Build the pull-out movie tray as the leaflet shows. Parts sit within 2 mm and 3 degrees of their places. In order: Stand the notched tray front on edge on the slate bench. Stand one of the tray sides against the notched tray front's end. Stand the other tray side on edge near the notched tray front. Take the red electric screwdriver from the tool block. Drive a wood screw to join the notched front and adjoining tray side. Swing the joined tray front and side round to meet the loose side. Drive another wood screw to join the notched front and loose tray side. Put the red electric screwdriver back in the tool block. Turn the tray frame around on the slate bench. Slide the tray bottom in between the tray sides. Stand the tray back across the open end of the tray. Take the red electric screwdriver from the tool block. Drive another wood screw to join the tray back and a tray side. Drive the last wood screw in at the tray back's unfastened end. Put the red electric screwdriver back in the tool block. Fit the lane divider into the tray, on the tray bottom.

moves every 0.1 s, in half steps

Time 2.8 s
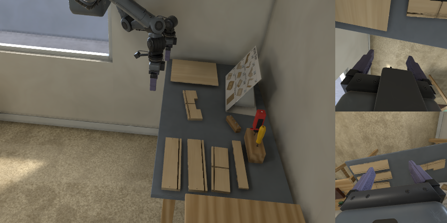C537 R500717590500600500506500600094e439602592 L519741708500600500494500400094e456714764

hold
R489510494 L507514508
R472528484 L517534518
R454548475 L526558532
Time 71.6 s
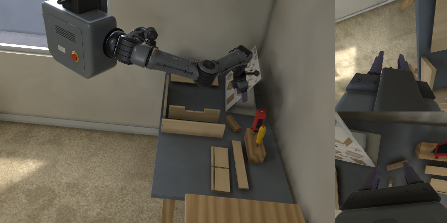C537 R622747619531594510523503403064e554676556 L492772734499600500587500451042e422720680

R581430516503510477500e500508530
R576432502501512478500e500510530
R570436490501512483500e499506524
R563444480499512484500e498508519
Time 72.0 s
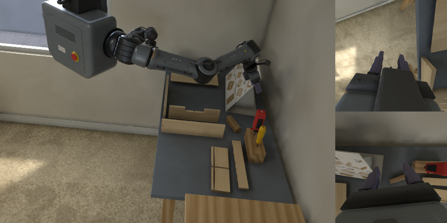C537 R641730620547588508514501401064e554678563 L492772734499600500587500451042e422720680

R559450469497514488500e498510516
R550456458496514492500e499506512
R544460448498514496500e498508506
R537468438497516500500e499508502
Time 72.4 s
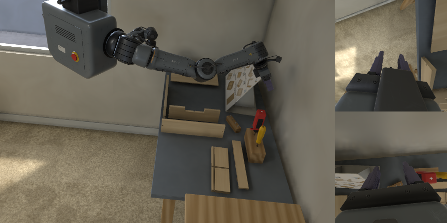C537 R651721610551586500503499400064e554679566 L492772734499600500587500451042e422720680

R526480432495514504500e498508499
R516490432496514509500e498510499
R505502431496512515500e498510496
R494514432498510519500e498510493
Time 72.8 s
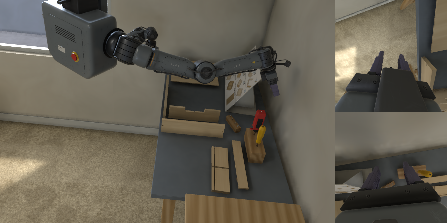C537 R654720594543590493494496400064e554680566 L492772734499600500587500451042e422720680

R484522438499508522500e497512498
R477528445499506524500e497512498
R471530453502504527500e497510498
R467532460504502528500e497510498
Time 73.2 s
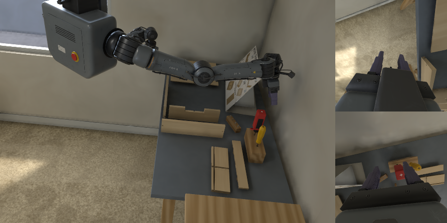C537 R648726582524597493491495401064e553683566 L492772734499600500587500451042e422720680

R464532468505500526500e497510498
R464528478505498524500e498506499
R468526483504498521500e498506499
R472522487504498518500e497508498
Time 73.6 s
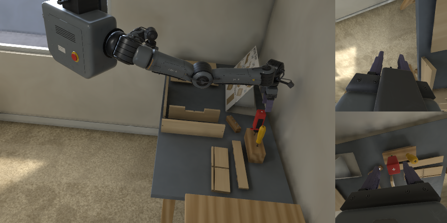C537 R641733578507600497493498400064e553685565 L492772734499600500587500451042e422720680

R477516490505498514500e498506499
R482512494504498511500e498504499
R490508497502498507500
hold
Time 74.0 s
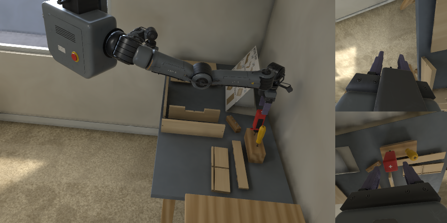C537 R638735576500600500494500400064e552685565 L492772734499600500587500451042e422720680

R500500500 L500500500
hold
hold
R500508500
R500520500
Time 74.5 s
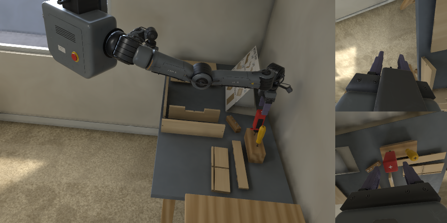C537 R638736576500600500494500400064e552686565 L492772734499600500587500451042e422720680

R499536502502502501500
R499548502
R500556500
R500558500
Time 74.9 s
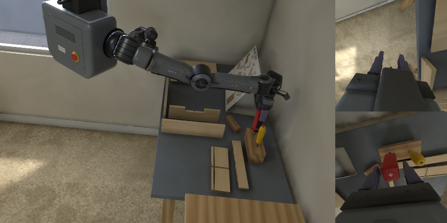C537 R637747577499600501493500400064e552687564 L492772734499600500587500451042e422720680

R500554500
R500550500
R500536500
R500522500
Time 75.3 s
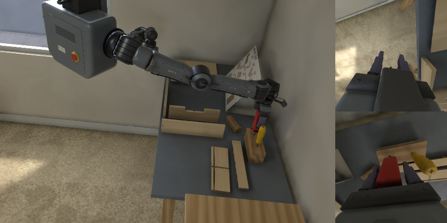C537 R637756577499600501493500400064e551688564 L491772734499600500587500451042e422720680

R503510500
hold
hold
R500498500500500500460
R500500500500500500460
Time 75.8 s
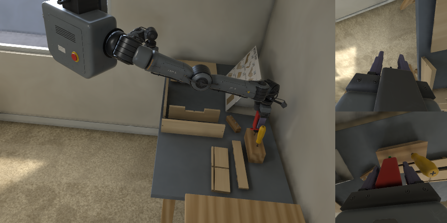C537 R637757577500600500493500400064e552687564 L492772734499600500587500451042e422720680

R500500500500500500460
hold
R500500500500500500460
R500500500500500500490
R500500500500500500490
R500500500500500500490
hold
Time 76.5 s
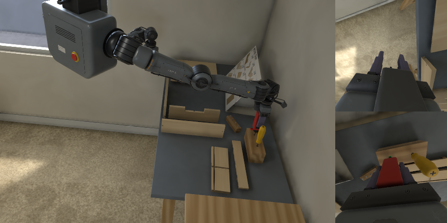C537 R637757577500600500493500400046e552687564 L492772734499600500587500451042e422720680

hold
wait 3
R500484500
R500468500
R500446500
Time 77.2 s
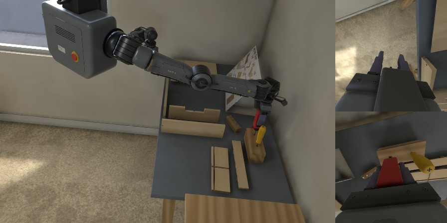C537 R637753577500600500493500400046e552688564 L491772734499600500587500451042e422720680

R502430501e500498503
R503422500
R500426503500502500500
R492442517500510500500
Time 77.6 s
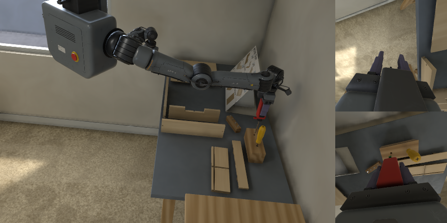C537 R637739577500600500493500400046e552686565 L491772734499600500587500451042e422720680

R481462535500520500500
R463494562499538502500
R449520580499554502500
R445532586499560502500
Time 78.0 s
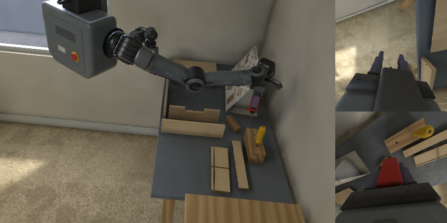C537 R628737591500600500460500408046e547697575 L491772734499600500587500451042e422720680

R449528580500556500500
R465518559500540500500
R479510537500526500500
R492502517500514500500
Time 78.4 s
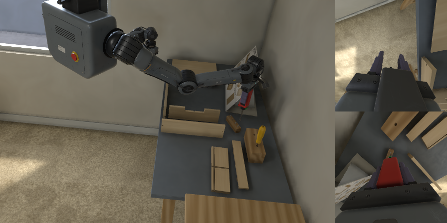C537 R621741603500600500436500423046e539707584 L491772734499600500587500451042e422720680

R499500504
hold
hold
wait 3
R502504501
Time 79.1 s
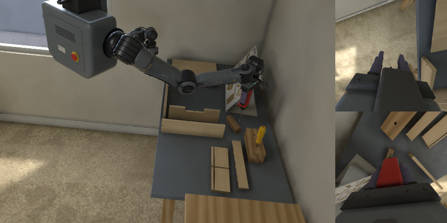C537 R621741603500600500436500423046e539707584 L491772734499600500587500451042e422720680

R502512501
R503520500
R503524500
R503522500500498500500
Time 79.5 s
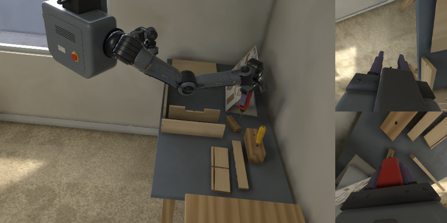C537 R622746603500600500436500423046e539707582 L491772734499600500587500451042e422720680

R502516501
R502512501
R500510500
R500506500
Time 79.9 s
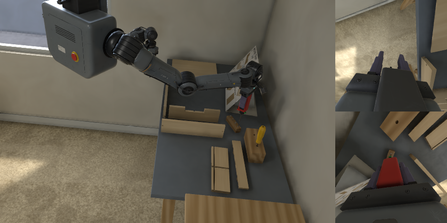C537 R622749603500600500437500423046e539708582 L491772734499600500587500451042e422720680

R500506500
hold
hold
hold
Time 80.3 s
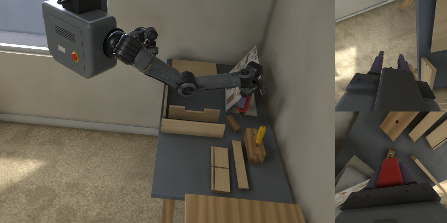C537 R622749603499600500437500423046e539708581 L491772734499600500587500451042e422720680

R500500500
R500488500
R500472500
R502450501
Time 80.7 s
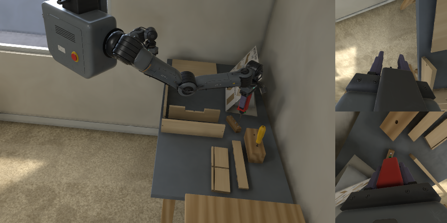C537 R622747603500600500437500423046e539708582 L491772734499600500587500451042e422720680

R503438500
R501438498
R501444498e502492507
R501454498499500502500e500504490
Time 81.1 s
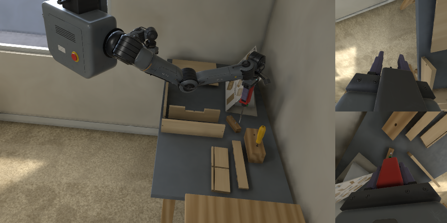C537 R622734603500600500437500423046e540705585 L492772734499600500587500451042e422720680

R501468498e500510477
R502484501e500506480
R500494503501500498500e500504490
hold
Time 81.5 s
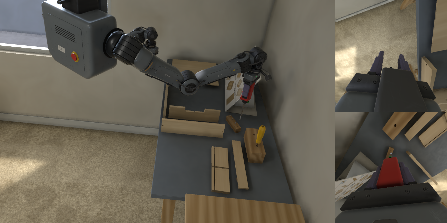C537 R622730603499600500437499423046e540706581 L491772734499600500587500451042e422720680

hold
R501496498
R501484498502500491500
R502468497505502481500
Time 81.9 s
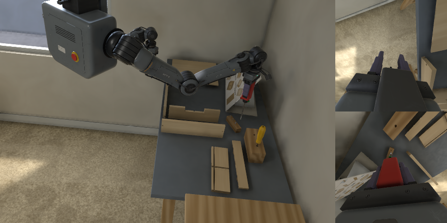C537 R622729603502600500437502422046e539707581 L492772734499600500587500451042e422720680

R504448498507500470500
R505430496509500462500
R505422494511500456500
R505422494513500457500
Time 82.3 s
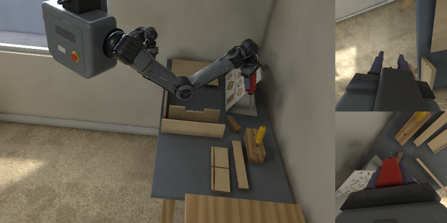C537 R623715602530595507440525424046e534714579 L492772734499600500587500451042e422720680

R504424495511500458500
R505430496509500462500
R504448498506500472500
R502468497505500484500
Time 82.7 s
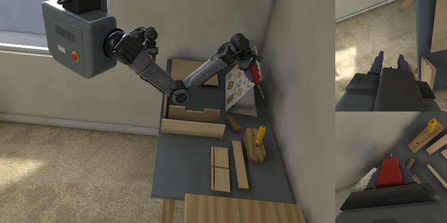C537 R623701601554583514450545426046e531719578 L491772734499600500587500451042e422720680

R501484498503500492500
hold
hold
hold
hold
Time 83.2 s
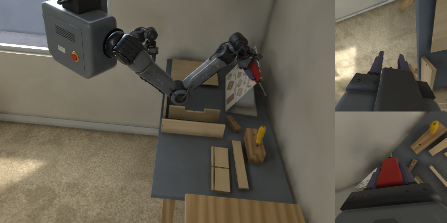C537 R624699601557581515452548427046e530719578 L491772734499600500587500451042e422720680

L499496504500498500500
L499492512500496500500
L498486516502492501500e499500502
L495482519502490501500e496502499
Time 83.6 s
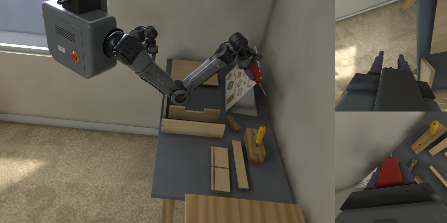C537 R624699601557581515451548427046e530719578 L491770736499600500589501454042e422720680

L495482516500490500500e497502500
L494482515500490500500
L495482514501492498500
L496486509501494498500
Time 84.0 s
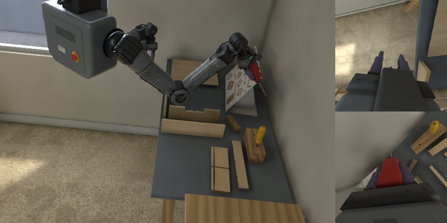C537 R624699601557581515451548427046e530719578 L490766739499600500592501461042e422720681

L498492503
L500498500500498500500
hold
hold
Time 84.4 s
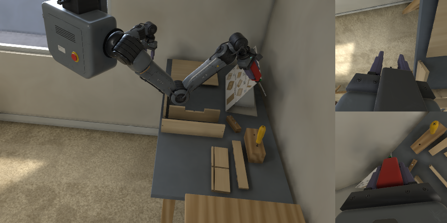C537 R624699601557581515451548427046e530719578 L489765740500600500593500463042e421720681

B500501498
B499503493
B497505485
L500500500 B495508476
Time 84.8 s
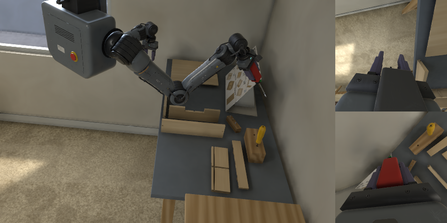C537 R623699598557581514450548427046e528719576 L491765739500600500592500461042e422720681

B494512468
B493515461
B492517455
B490519448
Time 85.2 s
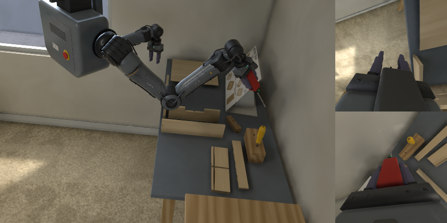C537 R616699578558581508443548433046e519719565 L499765732500600500588501452042e425720682

B489522441
B489524436
B488526432
B488527428
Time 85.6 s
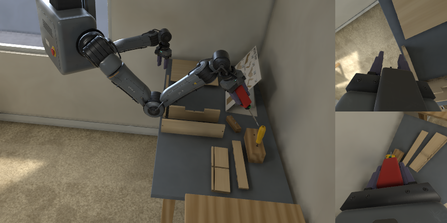C537 R599699545559581497432548445046e500719549 L513765717500600500577501436042e431720682

B487528424
B487529421
B487530420
B486531419
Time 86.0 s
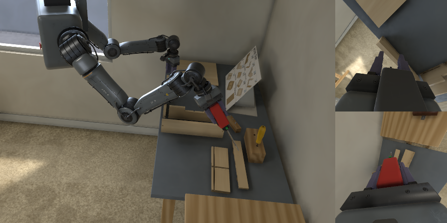C537 R569699507557581483421548462046e473719535 L526765695500600500560501420042e438720680

B486531419
B487530419
B487529421
B487529424
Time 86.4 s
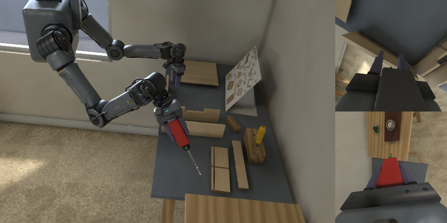C537 R523699474550581468413548486046e443719528 L534765667500600501535501406042e445720677

B487528426
B488526430
B489524435
B490522440
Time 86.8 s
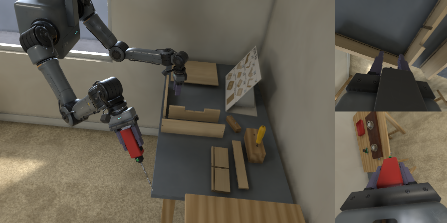C537 R487699460543581459412548503046e416719528 L534765647500600501517501401042e450720673

B490520446
B491518453
B493515459
B494512466
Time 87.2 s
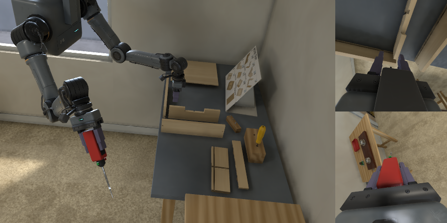C537 R452699453535581453414548518046e397719531 L532765629500600501499501400042e452720670

B495509475
B497506483
B498504491
hold
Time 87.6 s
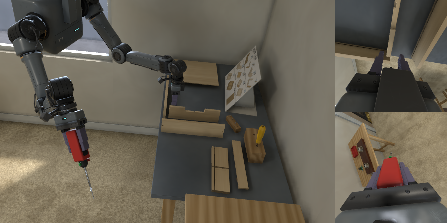C537 R441699452532581451415548523046e390719533 L530765622500600501493501400042e453720669

hold
hold
hold
hold
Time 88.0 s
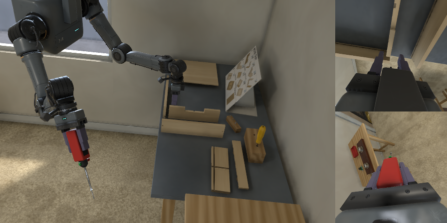C537 R441699452532581451415548523046e390719533 L530765623500600500493500400042e453720669

hold
R504512521 L500516503500500500497
R511526546500498497500 L499530504
R518544576500496493500 L497536510500498500500
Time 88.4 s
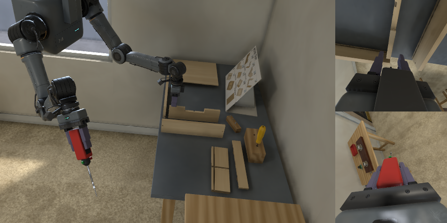C537 R442703459534580451416549522046e389722537 L530769623500600500494500400042e453721669

R521556594499496492500 L498534509
R522562600500496490500 L499522504
R522560600500494490500
R522556600500494490500
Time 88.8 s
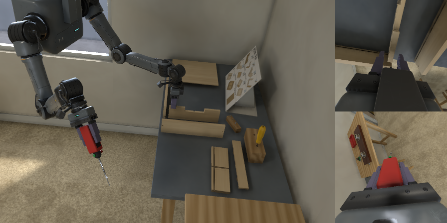C537 R447717481541577452419555519046e382735554 L530773624500600500494500400039e452722670

R521556601500494490500
R518556602501494488500
R517556601500494487500
R517554601500494487500
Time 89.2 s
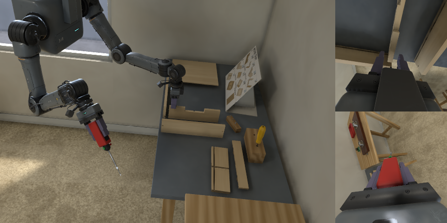C537 R451730504550573453423562516046e367743570 L530773624500600500494500400039e452722670

R517552601501492486500
R518550599499492484500
R518550599499492484500e386478448
R515548599499490484500e403460409
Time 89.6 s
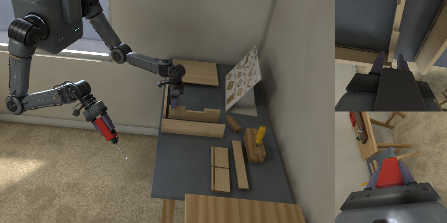C537 R455741526561566457431571511046e342741567 L530773624500600500494500400039e452721670

R516548605501490483500e438450390
R511550601501490483500e473464419
R509550600501490483500e494492485
R507548603501490483500
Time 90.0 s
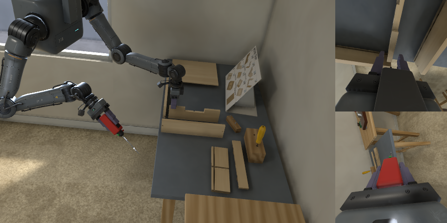C537 R457751545571559461439579507046e334734552 L530773624500600500494500400039e452722670

R507546603501490483500
R507542600500490480500
R508540599500490480500
R507540600500488480500
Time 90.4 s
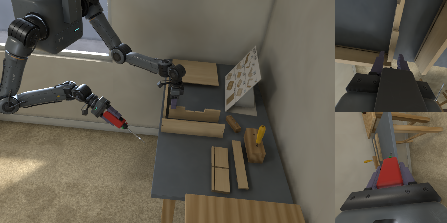C537 R458761568581548467450587503046e332737563 L530773624500600500494500400039e452722670

R505538602500488477500
R503538602500488477500
R503536602503486477500
R501534601501486476500
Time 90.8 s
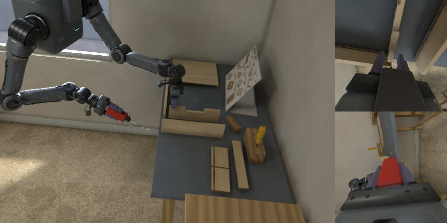C537 R459769591591533475466594500046e331739572 L530773624500600500494500400039e452722670

R501534601501486476500
R498532602501486476500
R498532602501486476500
R496530598501484476500
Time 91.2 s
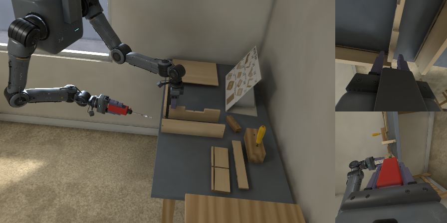C537 R459777614598515485484599498046e334741582 L530773624500600500494500400039e452722670

R497524590501486476500
R498518566499490482500
R499510542500492490500
R499504517501496496500
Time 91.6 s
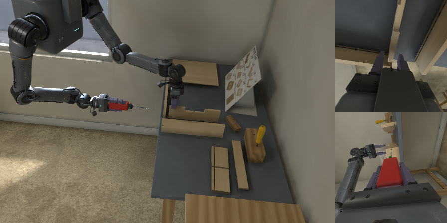C537 R458782629600501494499600497046e339742589 L530773624500600500494500400039e452722670

hold
hold
hold
hold
